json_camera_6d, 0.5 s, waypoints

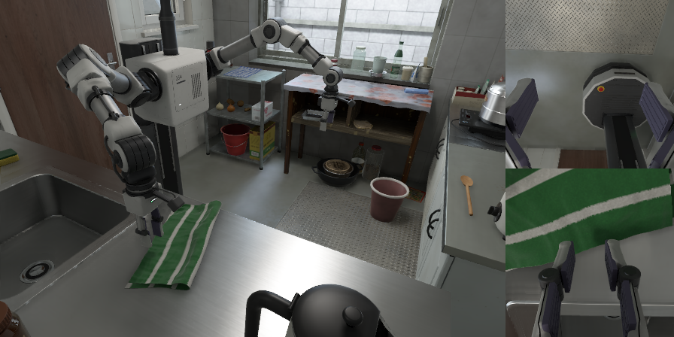R -243 161 764, 1 88 47, -41 44 -80, 30. L 325 -186 1397, -1 86 50, -48 44 -76, 96. Camera 582, 1 -87 -50
{"right": {"position": [-0.243, 0.161, 0.764], "rotation": [0.914, 0.183, -0.361, -0.405, 0.437, -0.803], "gripper": 0.030}, "left": {"position": [0.325, -0.186, 1.397], "rotation": [0.876, 0.248, -0.414, -0.483, 0.437, -0.759], "gripper": 0.096}}

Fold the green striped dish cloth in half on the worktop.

{"right": {"position": [-0.226, 0.107, 0.866], "rotation": [0.968, -0.122, 0.218, 0.250, 0.485, -0.838], "gripper": 0.030}, "left": {"position": [0.325, -0.185, 1.396], "rotation": [0.876, 0.247, -0.415, -0.483, 0.437, -0.759], "gripper": 0.096}}
